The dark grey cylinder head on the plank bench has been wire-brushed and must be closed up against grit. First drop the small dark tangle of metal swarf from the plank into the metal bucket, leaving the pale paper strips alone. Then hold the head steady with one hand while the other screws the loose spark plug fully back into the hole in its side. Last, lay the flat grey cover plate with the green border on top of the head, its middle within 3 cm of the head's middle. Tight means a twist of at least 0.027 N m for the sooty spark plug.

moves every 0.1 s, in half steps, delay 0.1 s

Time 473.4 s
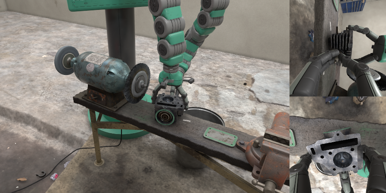C532 R524641454502600499409502541121t500429646i512566647m488569647e503517479 L529648476474526407486404477000t500508645i512498645m488490647e573575527

L500496500482520431500t500493497
L497494499473528398500
L496496500468532387500t500492496i500502499m500510496
L496496500466532383500t500490496i500504499m500512496
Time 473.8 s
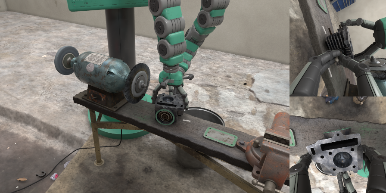C532 R524641454502600499409502541121t500429646i512566647m488569647e503517480 L529647476474526407439421495000t500508645i512498644m488491647e573574526

L496496500466532383500t500488495i500505498m500513495
L494498501468532383500t500486494i500506498m500514494
L494498501468534383500t500485492i500507496m500516492
L494500501468534383500t500484491i500508495m500518491
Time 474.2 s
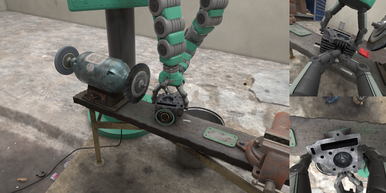C532 R524641454502600499409502541121t500429646i512566647m488569647e503517479 L528647476475526407403493525000t500507645i512500644m488491647e571573526

L496502502466534383500i500508496
L496502502466532383500m500517492
L496504502468532383500
L496504502468532383500
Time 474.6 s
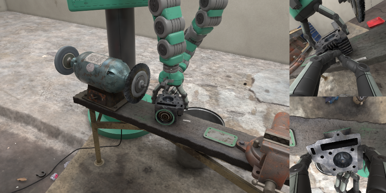C532 R524641454502600499409502541121t500429646i512566647m488569647e502517479 L527647477475526407439571536000t500508645i512501643m488492646e570574526

L498506501468534383500
L498506501468534383500t500484492i500504497m500513494
L501506502468534383500t500489495i500499500m500509497
L501504502468534383500t500491496i500498501m500508498
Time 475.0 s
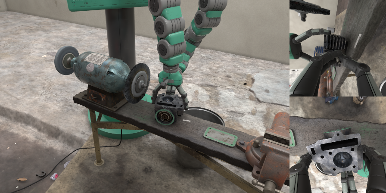C532 R524641454502600499409502541121t500429646i512566647m488569647e503517479 L527648477475525407520596521000t500510646i512502643m488492646e570576527

L503504501470534382500m500508498
L504504500470532382500t500488494i500501499m500509497
L505504497468532383500t500486493i500503498m500510496
L507502497469532384500t500484492i500504498m500511496
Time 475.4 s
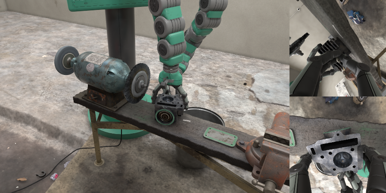C532 R524641454502600499409502541121t500429646i512566647m488569647e503517480 L527649477474526407586550490000t500510646i512500644m488492646e571576528

L507500497469532384500t500483491i500505497m500512495
L505498497468532383500t500481490i500506497m500514494
L505498497468534383500i500507497m500515494
L504498498475526408500i500506497
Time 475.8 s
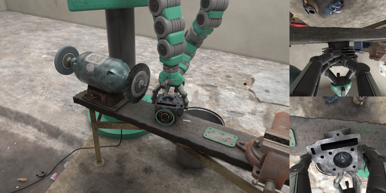C532 R524641454502600499409502541121t500429646i512566647m488569647e502517479 L529650477474526407589468467000t500508645i512502643m488492646e573576529

L502498499486514451500
hold
Lt500488494i500502499m500512495
Lt500493497i500498501m500509497
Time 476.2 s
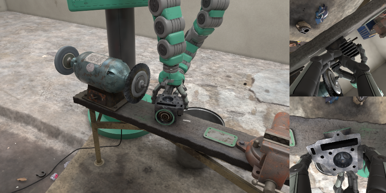C532 R524641454502600499409502540121t500429646i512566647m488569647e503517479 L529649477474526407570439464000t500508645i512502643m488491647e573575529

Lt500496498i500499500m500504498
Lt500499500i500501500m500501500
Lt500501500i500501500m500499500
Li500499500m500499500
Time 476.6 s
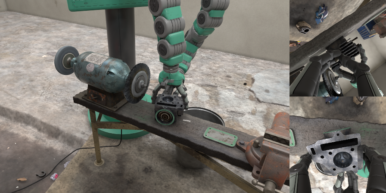C532 R524641454502600499409502540121t500429646i512566647m488569647e503517479 L529649477474526407570439464000t500509646i512500644m488490647e573575529

Lt500502499m500498499
Lt500502499i500497499m500498499
Lt500509499i500487501m500492499
Lt500512500i500485503
Lt500507501i500486503
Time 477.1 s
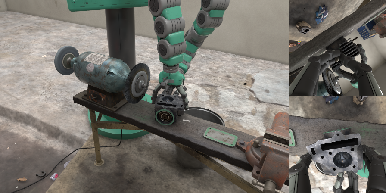C532 R524641454502600499409502540121t500429646i512566647m488569647e502517479 L529649477474526407571439463009t500515645i512494644m488485646e573575529

hold
L500500500507492525500i500495501
L498502501520480568500t500499500
L495502503529472601500
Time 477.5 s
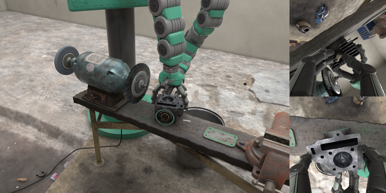C532 R524641454502600499409502541121t500429646i512566647m488569647e503517479 L529649477474526407579449464021t500520646i512483646m488481646e573575528

L493502503531468616500
L494500501532468617500
L494498501534468617500
L496496500533468615500
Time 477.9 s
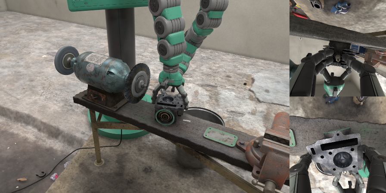C532 R524641454502600499409502541121t500429646i512566647m488569647e503517479 L528650477474526407594529482021t500520646i512482646m488481646e572576528

L496496500532466617500
L496496500532466617500
L498494501532468617500
L500494500532468617500
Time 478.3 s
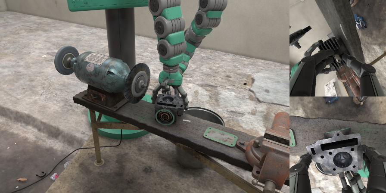C532 R524641454502600499409502541121t500429646i512566647m488569647e503517479 L527649477474526407542590513021t500520646i512482646m488481646e570575527

L499494498534468617500
L499494498534468617500
L501494497532468617500
L504496498532466617500
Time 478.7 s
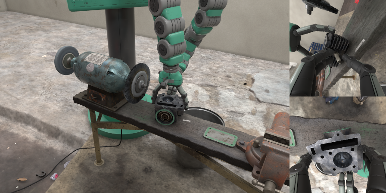C532 R524641454502600499409502541121t500429646i512566647m488569647e503517479 L527647477474526407459584535021t500520646i512482646m488481646e570573526

L504498498534466617500
L504498498531468616500
L505498497531468616500
L508500498532468617500
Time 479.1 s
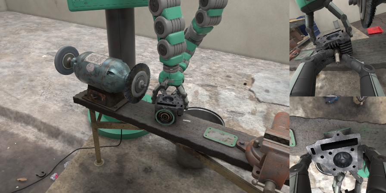C532 R524641454502600499409502541121t500429646i512566647m488569647e503517479 L528647476474526407406517531021t500520646i512482646m488481646e572573526

L505502497534468617500
L506504499534466617500
L504504500534466617500
L503504501532468617500
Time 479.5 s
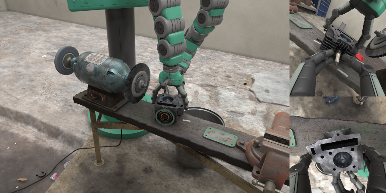C532 R524641454502600499409502541121t500429646i512566647m488569647e503517479 L529647476474526407423437504021t500520646i512482646m488481646e573573526

L503504501532468617500
L503504501526474591500
L500502500514486549500
hold
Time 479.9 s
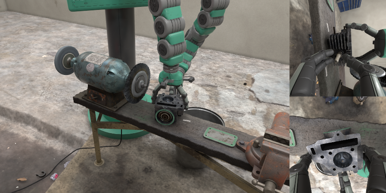C532 R524641454502600499409502541121t500429646i512566647m488569647e503517479 L529648476474526407484404478021t500520646i512482646m488481646e573574527

hold
hold
Lt500495500i500505500m500504500
hold
Lt500495500i500505500m500504500
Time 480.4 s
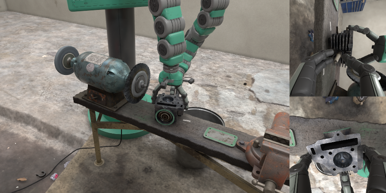C532 R524641454502600499409502541121t500429646i512566647m488569647e503517479 L529648476474525407486404477017t500517646i512484647m488483646e573574527

Lt500495500i500505500m500504500
Lt500495500i500505500m500504500
Lt500495500i500505500m500504500
Lt500495500i500505500m500505500
